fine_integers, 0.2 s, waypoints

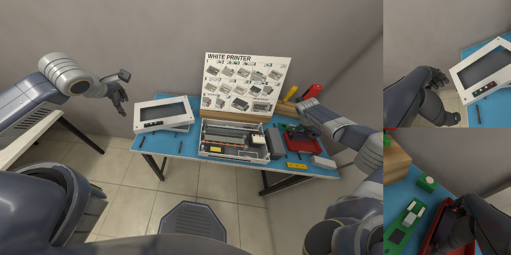R 587 -533 837, 0 0 -100, 1 -100 0, 63, tips 15 -7 125, 15 98 126, 7 45 63, -10 43 56, -22 42 51. L 442 335 1072, 4 -4 -100, -92 -38 -2, 68, tips 15 -5 124, 21 -88 126, 3 -88 126, -12 -88 122, -27 -90 109. Base. Camera 107 11 1429, 59 9 -80, 15 -99 0
58714,-53259,83695,-31392,-108,-18,6328,1459,-681,12461,1468,9814,12601,654,4481,6319,-1002,4295,5582,-2206,4217,5114,44150,33510,107215,26031,-17450,846,6794,1533,-492,12418,2104,-8782,12551,347,-8789,12558,-1235,-8846,12177,-2737,-9020,10887,0,0,0

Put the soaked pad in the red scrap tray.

58442,-53336,85107,-31398,-107,-17,6375,1459,-781,12461,1467,9909,12603,656,4489,6320,-1012,4319,5559,-2171,4221,5127,44176,33486,107209,26031,-17450,847,6815,1535,-452,12417,2101,-8798,12551,350,-8805,12560,-1240,-8862,12178,-2756,-9113,10885,15,-11,0
